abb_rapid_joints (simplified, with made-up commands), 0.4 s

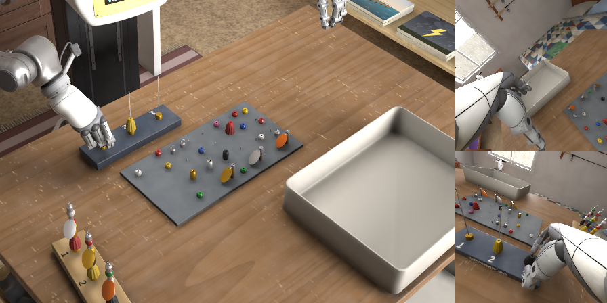R joints 37 90 -32 115 -94 50 -144, 541 -307 48, -1 28 -96, 99 12 2, 17, tips 16 27 122, 18 75 123, 7 47 80, -10 44 71. L joints 99 54 -56 100 77 -98 65, 678 134 323, 0 0 -100, -100 0 0, 104, tips 9 10 133, 25 -112 135, 6 -113 135, -11 -113 131. Torso joints 571. Camera 1686 -809 1203, -58 43 -69, 56 83 5
T_ROB_R: MoveAbsJ [36.6,89.6,-32.2,114.8,-93.8,50.4,-144.1], v10, fine, tool0;
T_ROB_R: g_MoveTo 17.2;
T_ROB_R: Set_thumb [15.9,27.4,122.3];
T_ROB_R: Set_index [17.6,74.8,123.4];
T_ROB_R: Set_middle [7.0,46.8,80.0];
T_ROB_R: Set_ring [-10.4,43.6,71.0];
T_ROB_L: MoveAbsJ [99.0,53.8,-55.5,100.1,77.0,-97.5,65.3], v10, fine, tool0;
T_ROB_L: g_MoveTo 103.7;
T_ROB_L: Set_thumb [8.8,10.0,133.1];
T_ROB_L: Set_index [24.9,-112.5,134.8];
T_ROB_L: Set_middle [6.5,-112.6,135.3];
T_ROB_L: Set_ring [-11.3,-113.2,131.3];
Set_torso [570.5];

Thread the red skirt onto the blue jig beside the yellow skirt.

T_ROB_R: MoveAbsJ [43.4,90.9,-29.3,113.4,-87.8,58.1,-144.6], v200, fine, tool0;
T_ROB_R: g_MoveTo 17.4;
T_ROB_R: Set_thumb [16.0,27.3,122.3];
T_ROB_R: Set_index [17.3,75.1,123.6];
T_ROB_R: Set_middle [7.0,46.8,80.1];
T_ROB_R: Set_ring [-10.4,43.6,71.1];
